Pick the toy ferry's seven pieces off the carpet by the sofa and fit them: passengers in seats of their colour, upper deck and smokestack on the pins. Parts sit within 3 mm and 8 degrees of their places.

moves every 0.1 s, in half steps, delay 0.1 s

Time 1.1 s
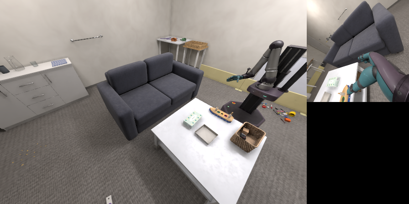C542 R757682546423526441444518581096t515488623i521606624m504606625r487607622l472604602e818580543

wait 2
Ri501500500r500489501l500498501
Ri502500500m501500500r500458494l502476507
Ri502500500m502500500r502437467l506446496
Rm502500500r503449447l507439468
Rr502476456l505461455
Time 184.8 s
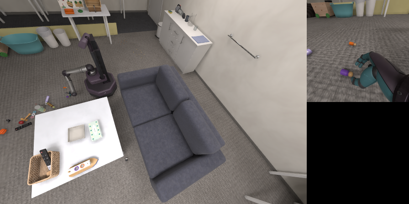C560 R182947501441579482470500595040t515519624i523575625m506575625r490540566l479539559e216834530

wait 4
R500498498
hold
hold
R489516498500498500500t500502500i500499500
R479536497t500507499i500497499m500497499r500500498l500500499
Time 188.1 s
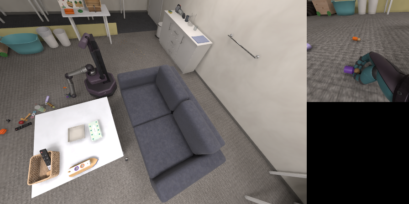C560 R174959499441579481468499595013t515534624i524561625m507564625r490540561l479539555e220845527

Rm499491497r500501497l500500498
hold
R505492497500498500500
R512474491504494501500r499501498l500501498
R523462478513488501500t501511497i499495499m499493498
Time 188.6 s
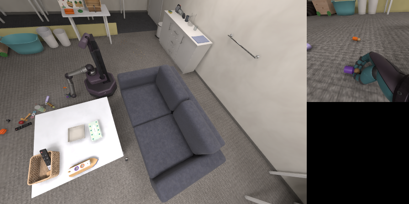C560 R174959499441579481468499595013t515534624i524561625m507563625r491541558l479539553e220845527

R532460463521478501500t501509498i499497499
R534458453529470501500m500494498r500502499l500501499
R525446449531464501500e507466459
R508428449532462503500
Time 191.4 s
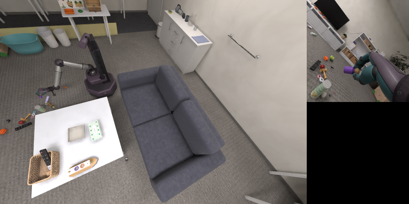C560 R159850437432572485442435452013t514533624i524560625m507563626r490543556l478542551e239766513

R484428432536468512500t501512497i499496499m499492497
R484430432536468512500t501514496
R485432430536470512500
R486430431536470514500i499495498m500491496
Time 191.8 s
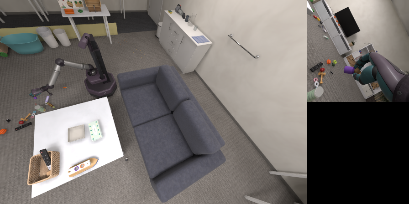C560 R156838426430570488457444429013t514534624i523561625m506563626r490543556l478542551e244763511

R487430431538470513500
R488430433536470514500
R486428433536470514500
R487424437536468512500
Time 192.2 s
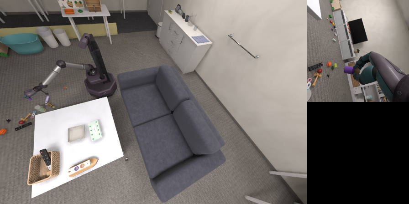C560 R153827414427567490474459412013t514534624i523560625m506563626r490543556l478542551e250763504

R486418442536468512500
R489412445536468512500
R492414449532470515500
R498430459526474512500
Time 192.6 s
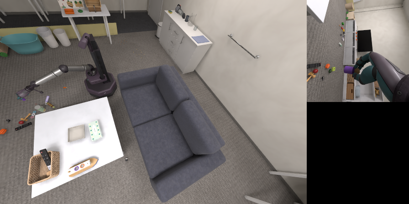C560 R151814404424564491493477403013t514534624i523560625m506563626r490543556l478542551e257770493

R501458477
R500480492
Rt502511497i499496499m500492497
R500496502500500500500t502509497i499497499m500494497
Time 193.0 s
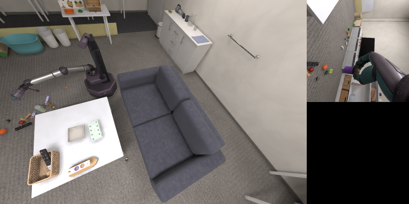C560 R150806399421561489505489401013t514534624i523560625m506563626r490543556l478542551e253776491

R500498502
Rm500494498
Rt500509497
hold
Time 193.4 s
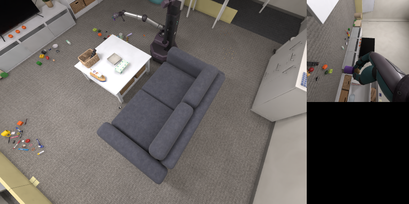C567 R339864792450561562418489444014t515533624i523561625m506563625r490543556l478542551e471835751

B502501504
B504501511
B506502520
B509503528
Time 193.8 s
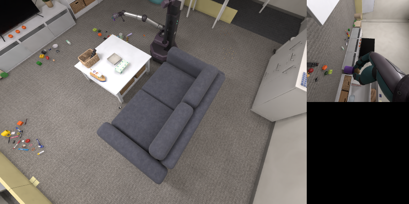C567 R338864789449561561418489443014t515533624i523561625m506563626r490543556l478542551e470835750

B512504536
B514505544
B516506551
B518507558
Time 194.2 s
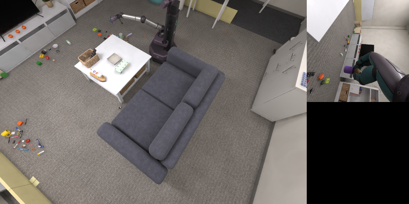C567 R329864768444561556424489436014t515533624i523561625m506563626r490543556l478542551e465835742

B520508564
B521508570
B523509575
B525509579
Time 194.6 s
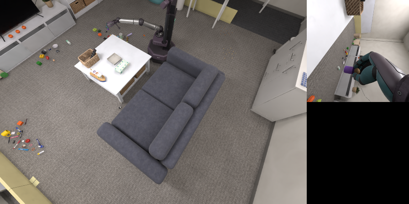C567 R319864727435561545437489423014t515533624i523561625m506563626r490543556l478542551e457835726

B526510582
B526511585
B526511587
B527511588
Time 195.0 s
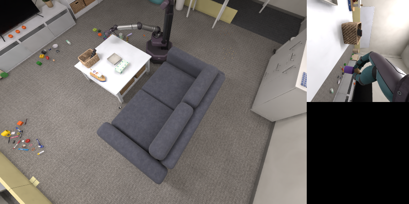C567 R318864664425561526459489409014t515533624i523561625m506563626r490543556l478542551e452835696

B527511588
B527511587
B527511586
B526510584
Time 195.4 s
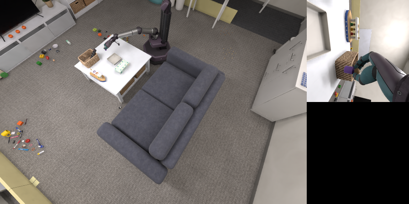C567 R332864607421561507483489402014t515533624i523561625m506563626r490543556l478542551e453835671

B525510581
B524509577
B523509572
B521508567
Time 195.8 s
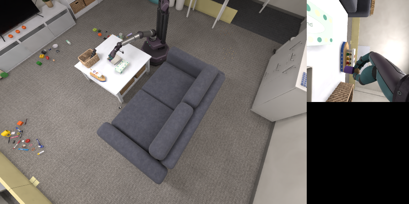C567 R357864559421561489506489401014t515533624i523561625m506563626r490543556l478542551e460835650

B519507561
B517506555
B515506548
B513505541
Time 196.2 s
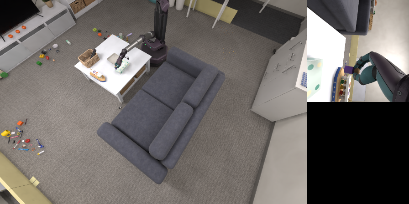C567 R380864531424561477521489403014t515533624i523561625m506563626r490543556l478542551e466835639

B510504533
B507502524
B505501515
B503501507
